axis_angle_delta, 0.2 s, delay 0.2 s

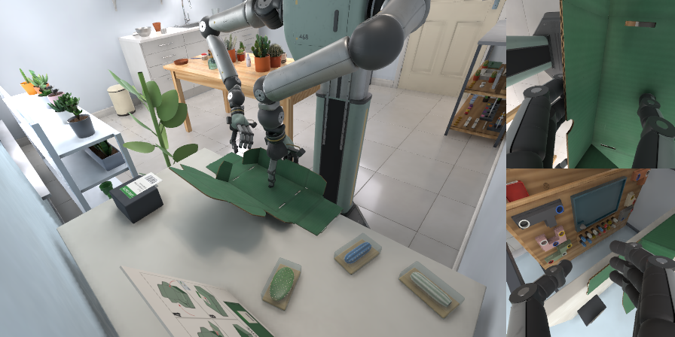R 333 -236 802, 54 52 -66, -6 81 59, 49, tips 0 -34 145, 23 33 147, 0 33 146, -23 33 146. L 392 42 835, -25 2 -97, 97 -7 -25, 70, tips 0 76 144, 23 -19 149, 0 -12 147, -23 -25 149. Base. Camera 999 487 1386, -58 -57 -58, -66 75 -9

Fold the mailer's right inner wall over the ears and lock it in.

right position: 0.8 -2.3 -7.6; rotation: -0.10 -0.58 -0.81 10.0; gripper: 5.0; thumb: 0.0 0.0 0.0; index: 0.0 0.0 0.0; middle: 0.0 0.0 0.0; ring: 0.0 0.0 0.0
left position: -0.4 0.2 -1.0; rotation: 0.14 0.99 -0.08 3.6; gripper: 5.5; thumb: 0.0 -1.1 0.4; index: 0.0 -0.1 0.0; middle: 0.0 0.3 -0.1; ring: 0.0 0.0 0.0
base: 0.0 0.0 0.0
